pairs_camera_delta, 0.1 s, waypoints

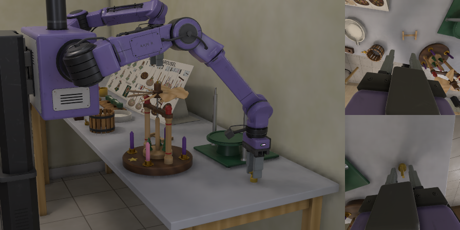R 263 183 1487, -1 97 26, 29 25 -92, 34. L -66 -216 1895, 0 97 26, 48 23 -85, 44. Base. Camera 591, 0 -97 -26

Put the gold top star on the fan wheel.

R: position x=+0 y=+0 z=+0 grip=-31 | L: position x=+0 y=+0 z=+0 rotation rx=+0.3 ry=+0.1 rz=-0.2 | base forward=+0 left=+0 turn_left=+0.1
